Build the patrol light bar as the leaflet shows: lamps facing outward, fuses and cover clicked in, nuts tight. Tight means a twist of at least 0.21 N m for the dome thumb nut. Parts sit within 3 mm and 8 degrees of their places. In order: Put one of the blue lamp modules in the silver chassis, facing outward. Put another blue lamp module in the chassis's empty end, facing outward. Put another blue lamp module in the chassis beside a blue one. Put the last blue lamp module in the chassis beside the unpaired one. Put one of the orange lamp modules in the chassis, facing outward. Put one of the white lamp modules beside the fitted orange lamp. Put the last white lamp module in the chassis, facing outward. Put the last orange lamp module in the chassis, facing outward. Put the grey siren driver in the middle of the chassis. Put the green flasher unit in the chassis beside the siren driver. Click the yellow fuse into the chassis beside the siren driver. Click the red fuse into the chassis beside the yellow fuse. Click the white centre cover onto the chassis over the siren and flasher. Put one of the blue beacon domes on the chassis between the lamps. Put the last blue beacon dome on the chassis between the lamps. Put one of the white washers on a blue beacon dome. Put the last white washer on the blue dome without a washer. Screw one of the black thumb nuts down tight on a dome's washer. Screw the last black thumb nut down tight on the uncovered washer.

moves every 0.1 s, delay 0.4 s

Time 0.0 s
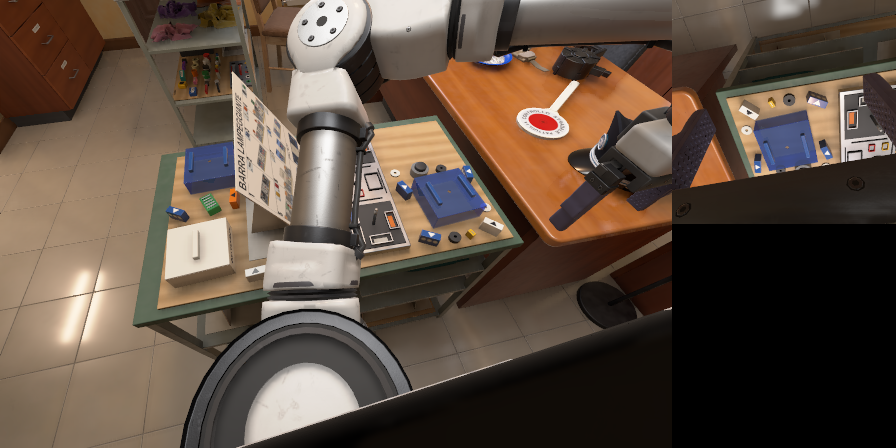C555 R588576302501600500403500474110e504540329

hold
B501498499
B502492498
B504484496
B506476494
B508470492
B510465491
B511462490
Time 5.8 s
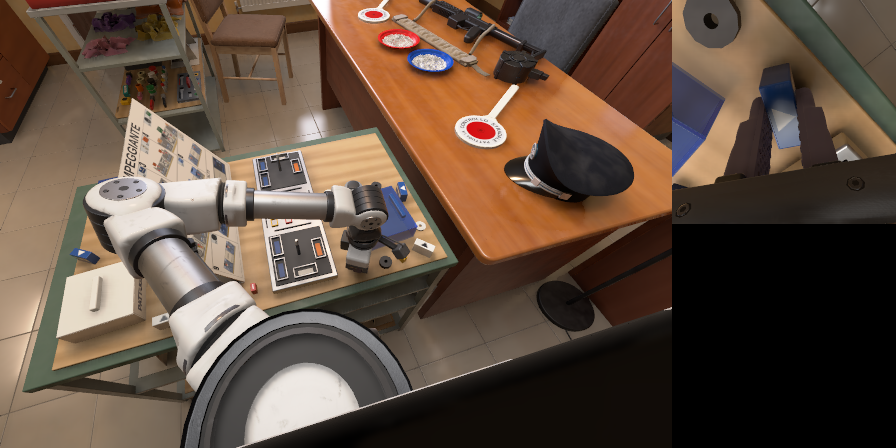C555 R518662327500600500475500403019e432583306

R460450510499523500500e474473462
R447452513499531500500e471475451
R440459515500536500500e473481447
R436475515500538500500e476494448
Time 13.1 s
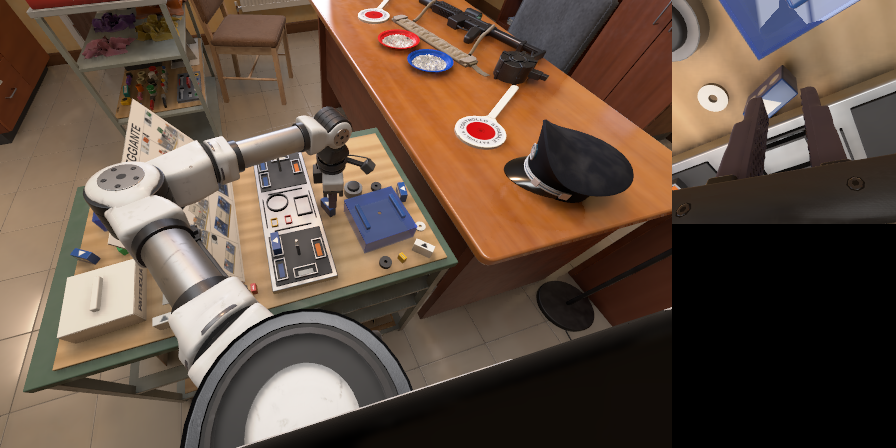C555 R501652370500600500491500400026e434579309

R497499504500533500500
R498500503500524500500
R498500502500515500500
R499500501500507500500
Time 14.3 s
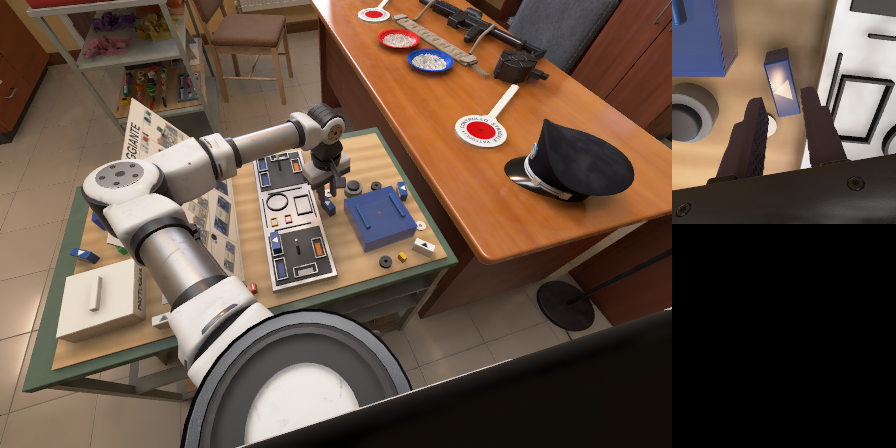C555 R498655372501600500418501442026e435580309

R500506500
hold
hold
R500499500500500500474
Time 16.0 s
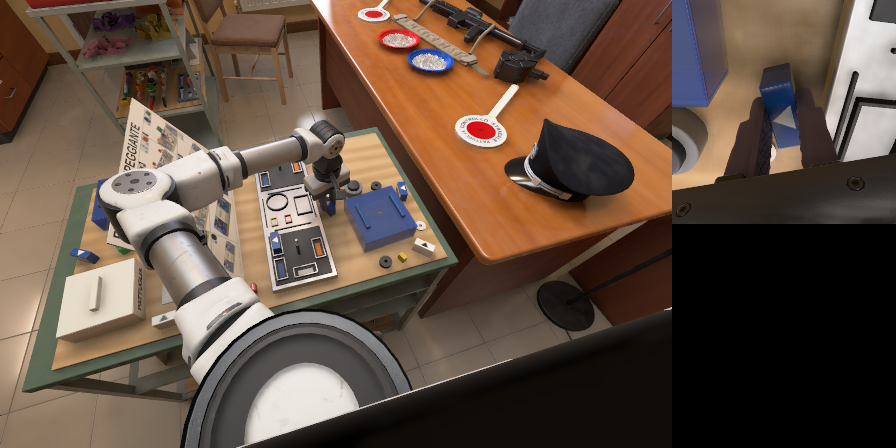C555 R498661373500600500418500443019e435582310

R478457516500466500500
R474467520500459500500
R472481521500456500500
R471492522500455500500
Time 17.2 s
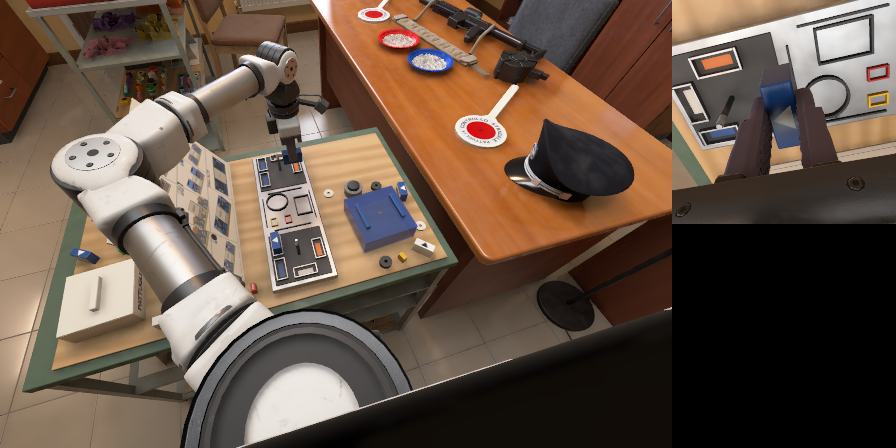C555 R472631392500600500543500410019e435567309

R471514522501455501500
R472526521500456501500
R476539518500461501500
R481544514501469501500
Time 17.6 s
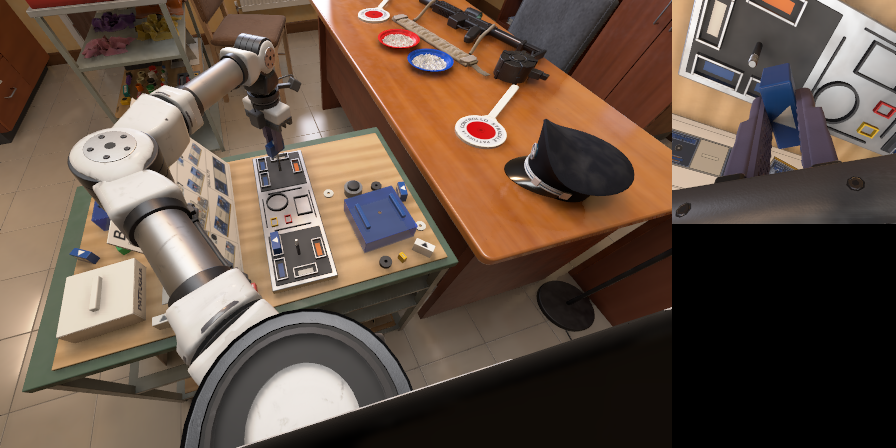C555 R460631400501600499589499455019e439568313

R487536509501480501500
R493524505501490500500
R498512502501496500500
hold
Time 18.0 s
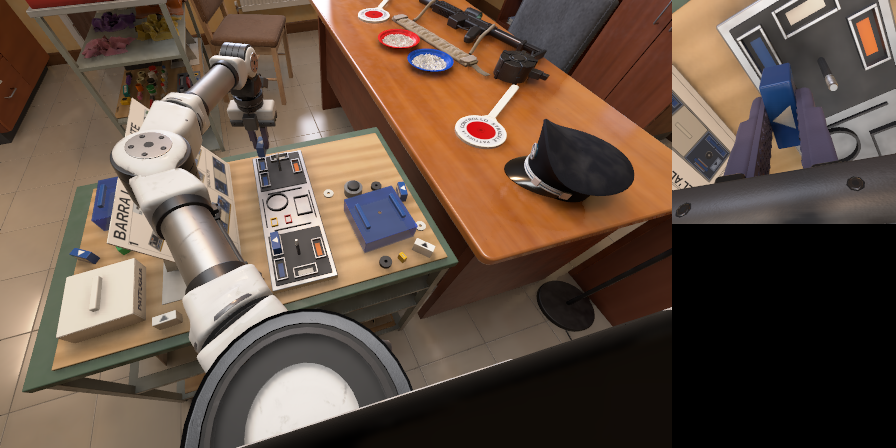C555 R449643408501600499599499513019e446577319

R500500500
hold
hold
R501501500
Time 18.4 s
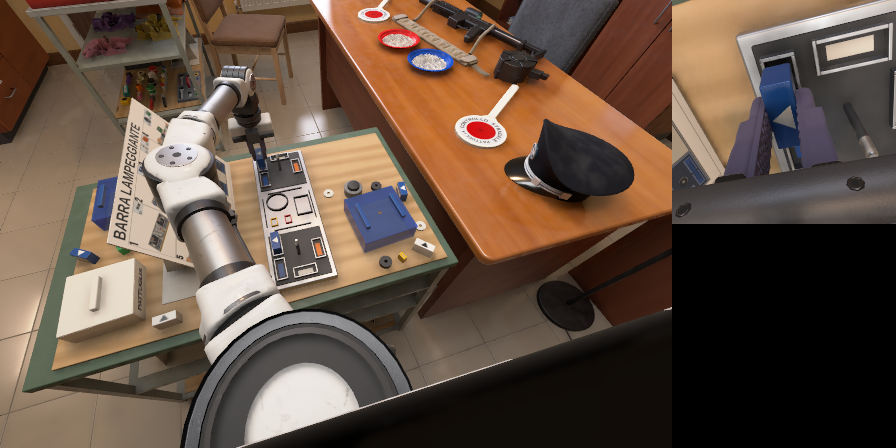C555 R447652410501600501596499527019e447581320

R501503500499501500500
R501506500
R500508500
R500508500
R500507500
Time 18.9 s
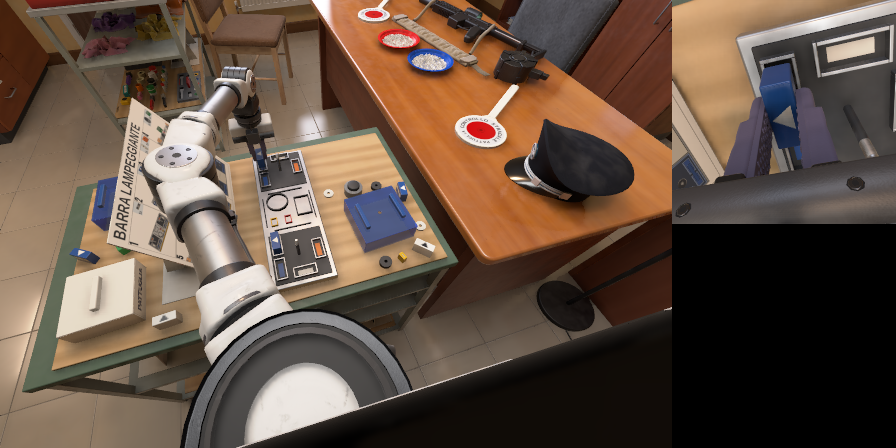C555 R447653410501600500596499527019e448581321

R500505500
hold
hold
R500500500500500500513
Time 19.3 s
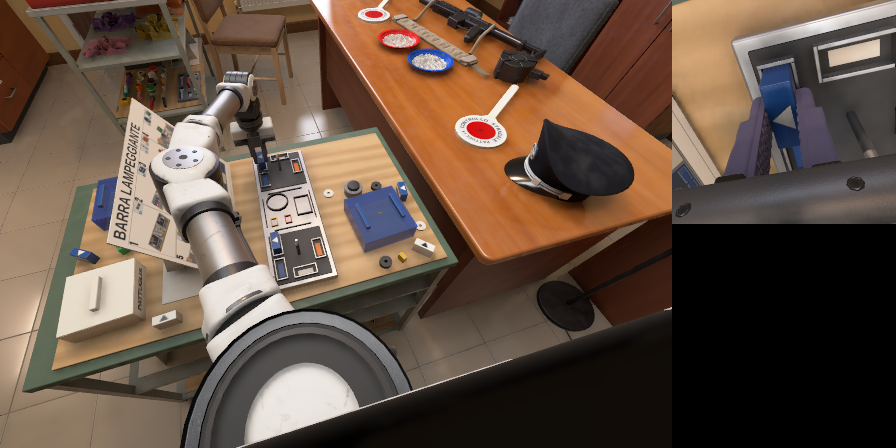C555 R447656410501600500597500526019e449583321

hold
hold
hold
hold
hold
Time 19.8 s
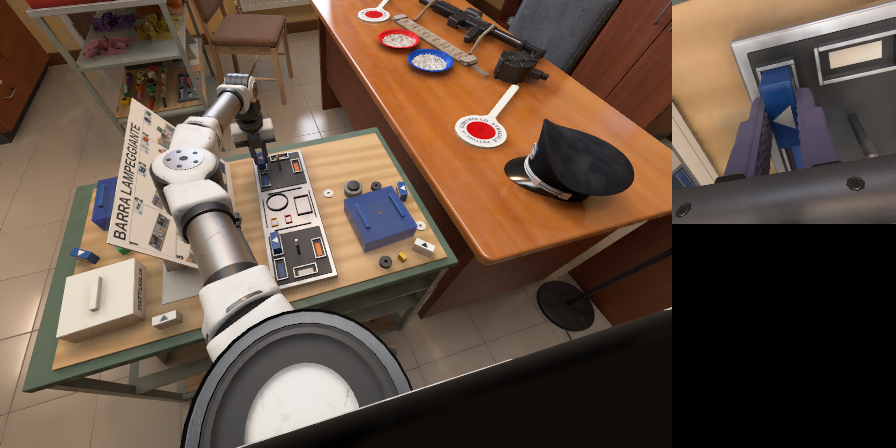C555 R447656410501600500597500526019e449583321

hold
R500492500500500500504
R500482500
R499466499500499500500
R498455498
R490446493500497500500
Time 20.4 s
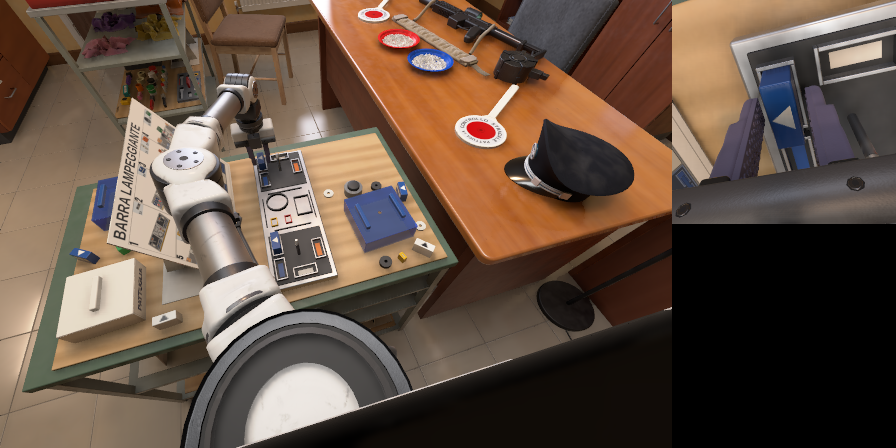C555 R447656410501600500597500526036e449582321

R481445485500494500500
R466444474500490499500
R455444466500487499500
R446444460499484500500
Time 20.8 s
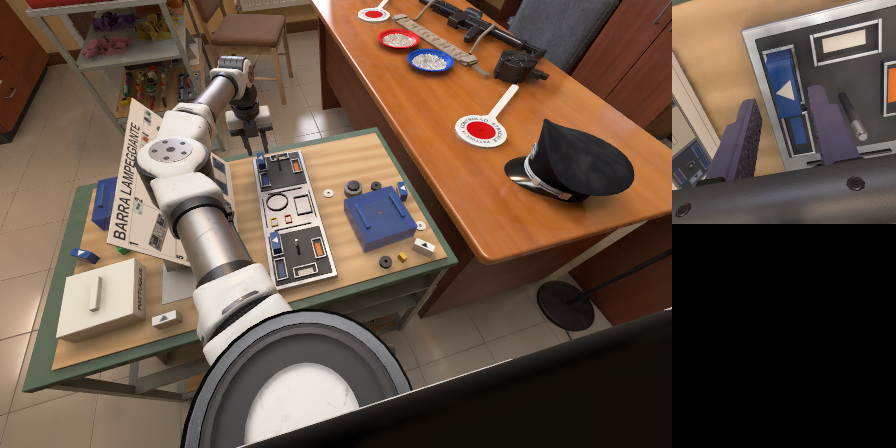C555 R446641410500600500596500527036e445573319

R444444458499483500500
R443444457499483500500
R442446457500483500500
R442454456500483500500
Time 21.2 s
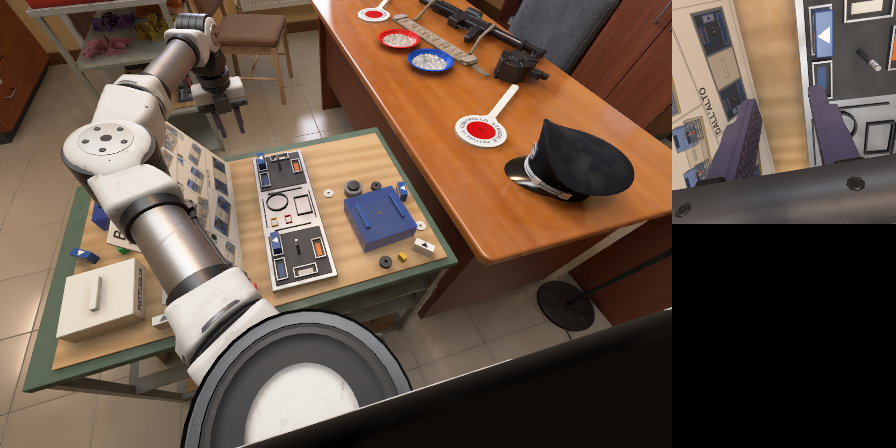C555 R431618398501600501591499542036e433560306

R443466456500483499500
R443486457499483500500
R443507457499483500500
R443530457500483500500
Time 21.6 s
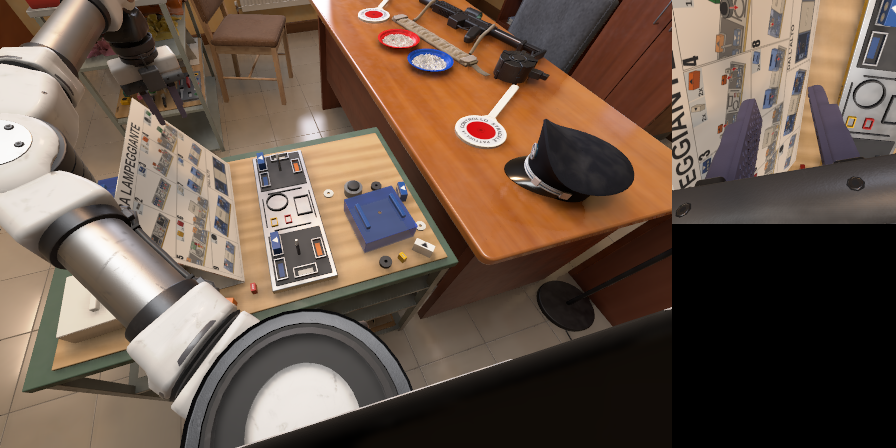C555 R410597383500600500580500560036e427551294

R443545457500483500500
R443553457500483500500
R444555457500483501500
R446556458500484501500
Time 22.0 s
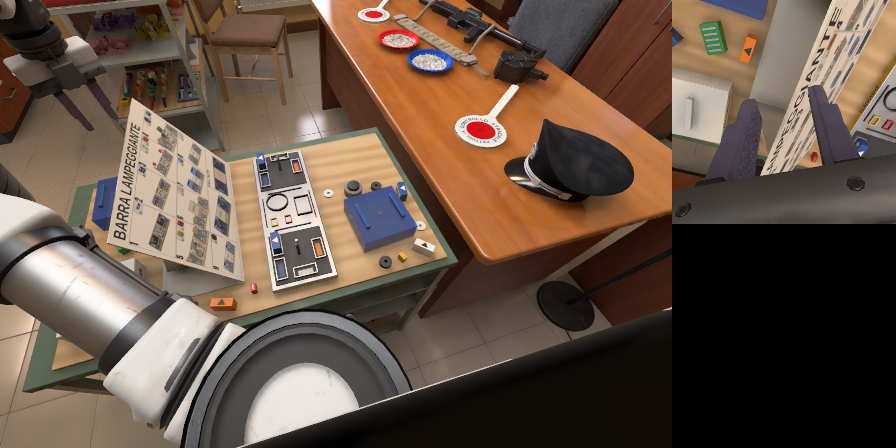C555 R384592362501600500561499580036e420550279

R450556462500485500500
R460556471499488500500
R472556480499492501500
R486555490500496501500
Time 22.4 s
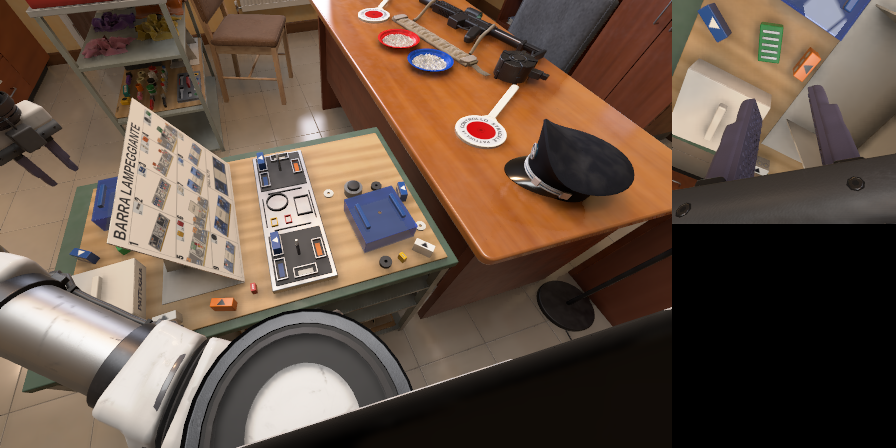C555 R363610347501600501542499591036e415559272

R495551496
R499539500
R500525501
R500511501
